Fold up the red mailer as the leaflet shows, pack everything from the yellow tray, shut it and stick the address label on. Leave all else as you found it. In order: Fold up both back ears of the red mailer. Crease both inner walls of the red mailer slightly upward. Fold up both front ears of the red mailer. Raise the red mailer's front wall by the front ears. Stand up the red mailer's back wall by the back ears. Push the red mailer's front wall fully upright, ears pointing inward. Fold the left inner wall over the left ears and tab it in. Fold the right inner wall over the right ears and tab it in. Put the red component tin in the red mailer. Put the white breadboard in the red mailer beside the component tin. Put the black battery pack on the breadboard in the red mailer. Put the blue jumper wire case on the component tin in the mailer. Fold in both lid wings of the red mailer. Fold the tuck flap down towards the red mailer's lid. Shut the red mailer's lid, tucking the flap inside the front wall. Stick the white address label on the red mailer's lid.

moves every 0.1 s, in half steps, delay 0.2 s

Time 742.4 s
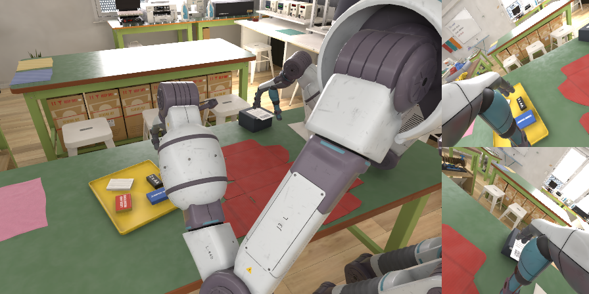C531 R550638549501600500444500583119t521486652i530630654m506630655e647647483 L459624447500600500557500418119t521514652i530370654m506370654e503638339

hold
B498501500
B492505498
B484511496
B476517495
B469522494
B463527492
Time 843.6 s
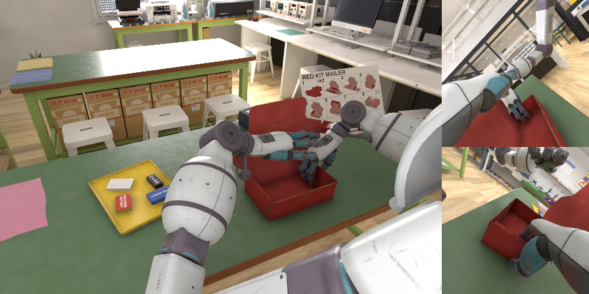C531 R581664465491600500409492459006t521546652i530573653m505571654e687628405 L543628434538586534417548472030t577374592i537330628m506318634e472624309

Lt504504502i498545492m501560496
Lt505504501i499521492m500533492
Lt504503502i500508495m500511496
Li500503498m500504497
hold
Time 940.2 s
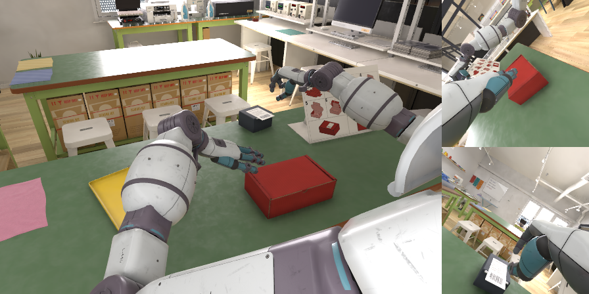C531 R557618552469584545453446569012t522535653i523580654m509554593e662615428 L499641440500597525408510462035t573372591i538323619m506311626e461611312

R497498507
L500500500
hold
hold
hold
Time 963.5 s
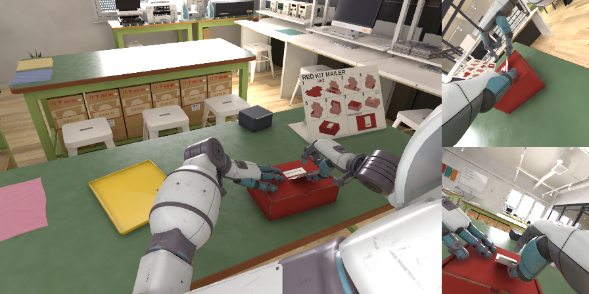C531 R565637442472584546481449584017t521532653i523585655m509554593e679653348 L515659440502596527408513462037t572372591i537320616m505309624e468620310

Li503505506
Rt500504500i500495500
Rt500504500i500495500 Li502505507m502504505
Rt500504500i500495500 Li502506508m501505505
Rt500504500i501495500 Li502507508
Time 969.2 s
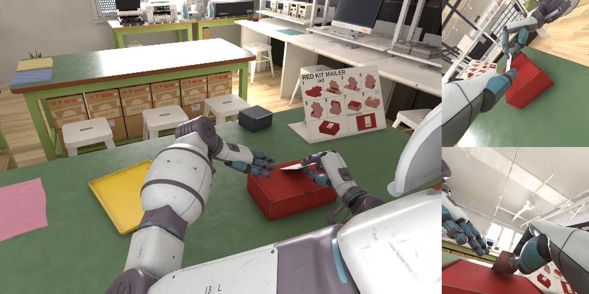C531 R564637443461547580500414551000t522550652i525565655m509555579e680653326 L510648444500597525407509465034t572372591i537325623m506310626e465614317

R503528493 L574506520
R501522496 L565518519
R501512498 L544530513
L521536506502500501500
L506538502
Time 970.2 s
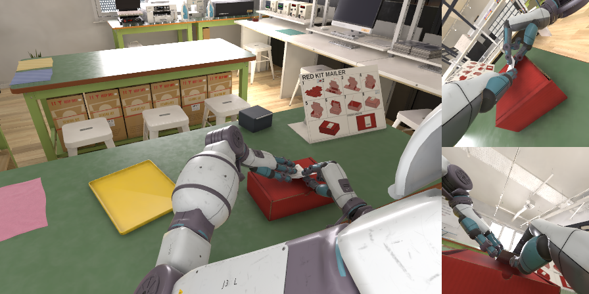C531 R565644441461547580500414551000t522550652i525565655m509555579e682652323 L528658450501596526407511465036t572372591i535322619m506310625e474621323

Li505501500
Li505501500m501503503
Li506502501
Li506502501m501504504
R499500504 Li506502501
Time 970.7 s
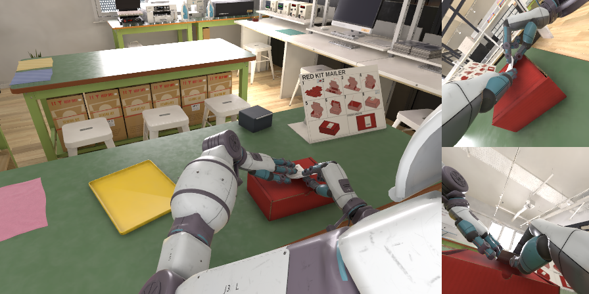C531 R565644441461547580500414551000t521549653i525565655m509556578e683652323 L528659450504596527407514465037t572372591i535320617m506309623e475623322

L503514499i506502501m500504505
Li507502500
Li507501499m500504505
Li507500498m500505505
Li508500497m500505506
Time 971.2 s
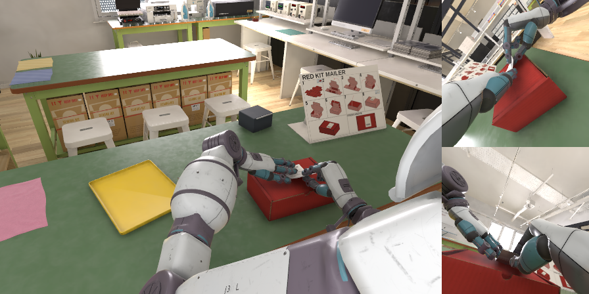C531 R565644441461547580500414551000t521549653i525565655m509556578e682652323 L528659450504596527408514465037t572372591i536320617m507309624e475623322

R499500504t501505498i501495498 Li508499496
R498496506t499500500i500499500 Li508498494
R499494508t500499500i500501500 Li505503501m500506507
R500494506 Li503506505m500507508
R500496506t501500500i500501500 Li501504505
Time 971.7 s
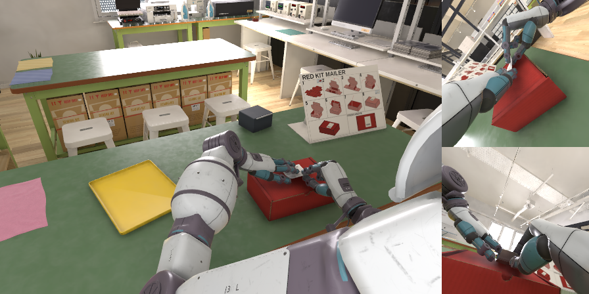C531 R565643441461547580500414551000t521548653i525566655m509556578e682652324 L528660450504596527408514464039t572372591i542317610m506308623e475623322

R499496508t500500499i499504500 Li501504506m501508509
R501496509t501497499i499510500m500500501 Li500504506
R501496509t501492499i498518499m500499507 Li500505507
R500496506t500489499i498518498m500498509 Li500505507
R501494503t500485500i498513500m500499509 Li499505508m502508509
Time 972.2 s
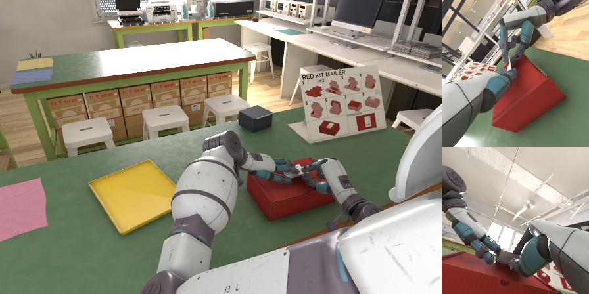C531 R565642443461547580500414551000t522542653i525568655m509556579e682652324 L528659450504596528407514465038t572372591i541319612m505309624e475623322

Rt501487500m500500506
R499498502t501491500m500501505 Li498506508
Rm500500503 Li497506508
Rt502500500m500500502 Li497506508m503508508
R500502500t502502500 Li498505506
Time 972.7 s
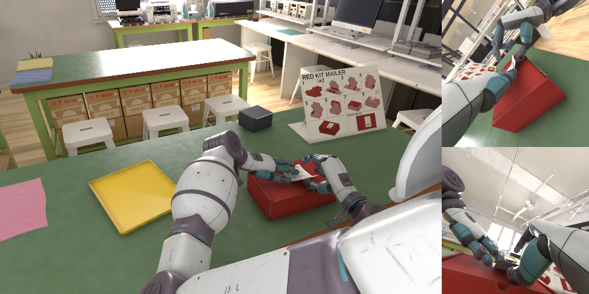C531 R565640443461547580500414551025t520524653i523585655m509554591e681652325 L528659450504596528407514465037t572372591i540320615m505310626e475623322

Rt502503500m500500501 Li498506508m504507508
Rt502504500 Li498507508
Rt502504501 Li498508509
Rt502504501 Li498508509m504507507
Rt502504500 Lm505506506
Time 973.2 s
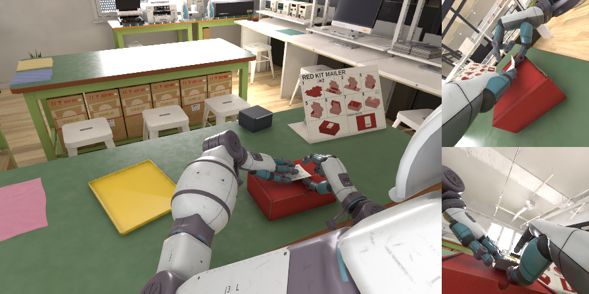C531 R565640443461547580500414551023t521526653i523585655m509554593e681652325 L528659450505596528407514466036t572372591i538321617m505311626e475623322

Li499508509
R501500498t501503500 Lm505506506
R501500496 Li499509509
R502500494 Li499509510
R502498494 Li499509510
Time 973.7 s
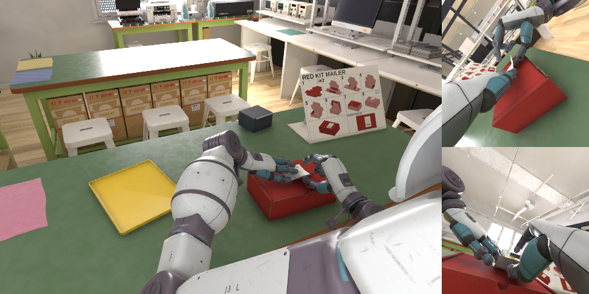C531 R565640443461547580500414551019t522530653i523585655m509554593e681652324 L528659450505596528407515465036t572372591i537321617m506311626e475623322

R500498494 Li499509510
R500498494 Lm504505505
Li500510510
Rt500502499
Li501510510
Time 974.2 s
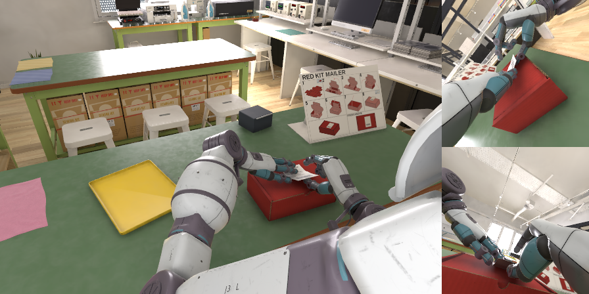C531 R566640441462547580500414551019t522530654i523585655m509554593e682652323 L528659450505596528407515465035t572372591i536322618m507311626e475623322

hold
hold
Rt500499500 Li501510510
Rt499499500 Li502510510
Rt499500500 L496522499m502505506
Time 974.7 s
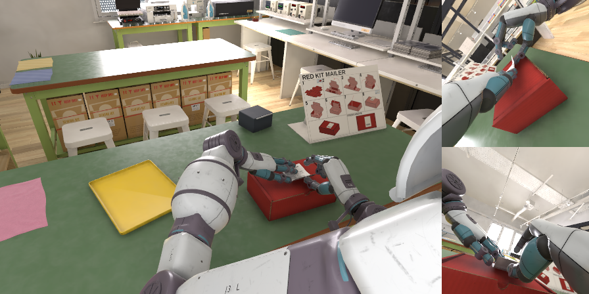C531 R566640441461547580500414551017t522532653i523585655m509554593e682652323 L528659450505596528407515465035t572372591i536323619m507311626e476623322

L496530499
R500502500 L496536499i502510511m502504505
R501502498
R501502496
R503504497 Li503513514
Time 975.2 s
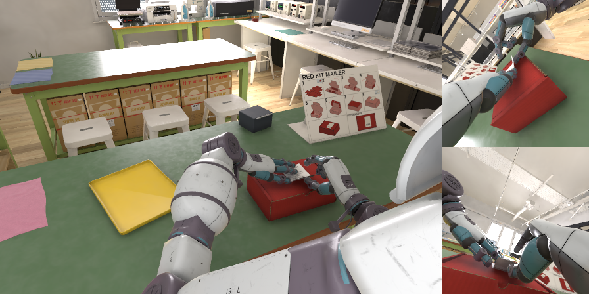C531 R566640441461547580500414551017t521531653i523585655m509554593e682652323 L528660450506596529408517465037t572372591i537320617m507309624e476623321

R503504497
Li503514514m502507507
Li503514514m501507507
R499502502 Li503515515m501507508
hold
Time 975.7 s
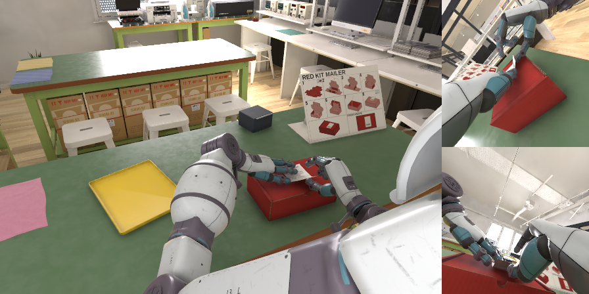C531 R567640439461547580500414551017t521532653i523585655m509554593e683651322 L528660450507595529408517465036t572372591i537321617m507310625e476624321

Li504515515
Lm501507507
R499504504 Li504516516
L498528499m501507507
hold
Li504516516
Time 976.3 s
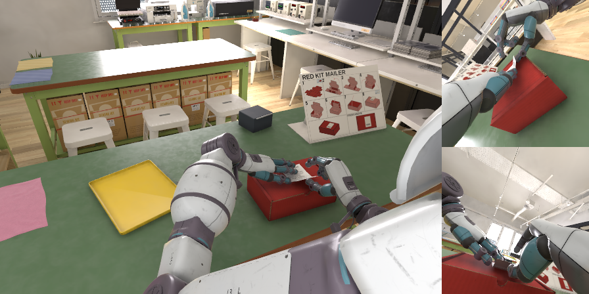C531 R567640439461547580500414551017t521532653i523585655m509554593e683651322 L528660450507595529408517465036t572372591i537322618m507310626e476624321

hold
Li504517516
R500502500 Li505516516
R501500496 Li505517516m500506507
R503500493
R503502493
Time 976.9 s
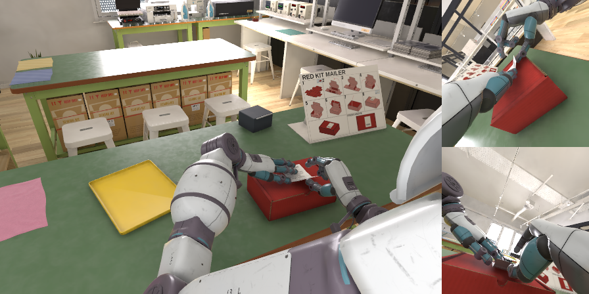C531 R567640439461547580500414551017t521532653i523585655m509554593e683651322 L528660450508595529408518465035t572372591i537322619m507311626e476624321

R502502494
R502500494e510498502 Li505517516
Re509498504
R500502500
Lm500505506
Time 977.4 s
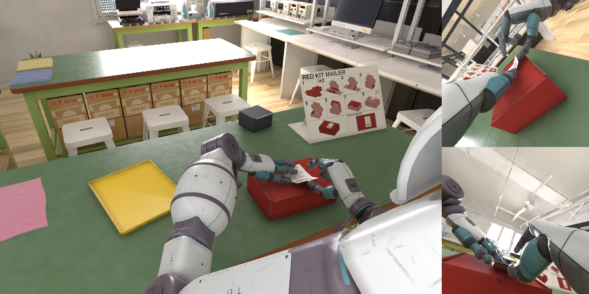C531 R568640437461547580500414551017t521532653i523585655m509554593e685651320 L528660450508595529408518465035t572372591i537322619m507311626e476624321

Li505518516m499505505
hold
R501502498 Lm499504504
R503500493 Lm499505505
R503500486
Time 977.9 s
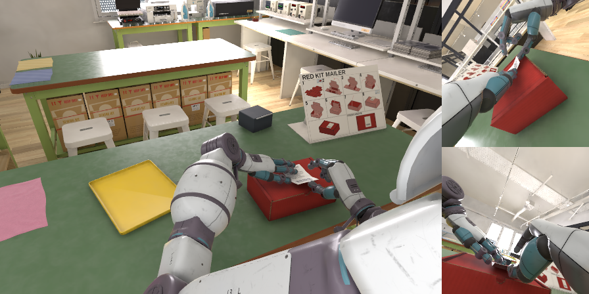C531 R568640436461547580500414551017t521532653i523585655m509554593e686651320 L529660450508595529408518465035t572372591i537322619m507311626e476624321

R504500484
R505500487 Lm499504505
R504500489
R503502493
R501502498 Lm499504504
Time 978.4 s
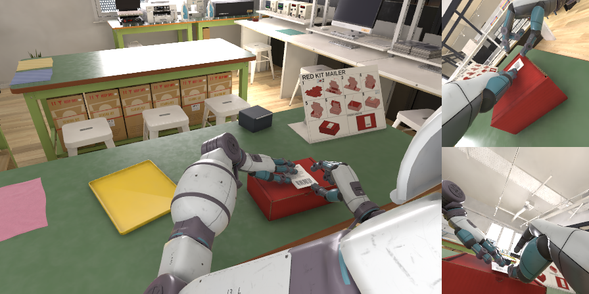C531 R569639432461547580501414551017t521532653i523585655m509554593e688649317 L529660450508595529408518465035t572372591i537322619m507311626e476624321

hold
Li506518517
R500502504 L496528499
R518498509 L496512499
R543492517501498498500 L496494499m498504504
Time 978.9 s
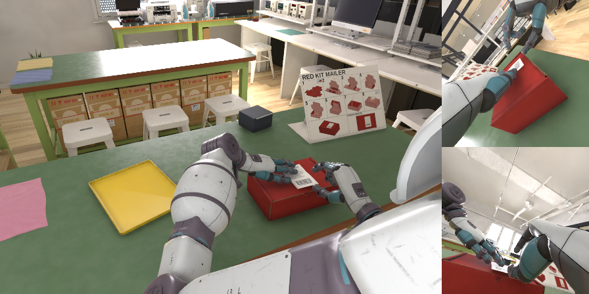C531 R569639431461547580500414551017t521532653i523585655m509554593e688649317 L528660450508595529408518465035t572372591i537322619m507311626e476624321

R558490521501498496500 L496478499i505518516
R560490523502500494500 L497468497m499500501
R543496534501500496500 L507474471i502511509m501497497e479480494
R523506552 L517490440i502507504m501497497
R510514551 L519508436i502499499m501498497
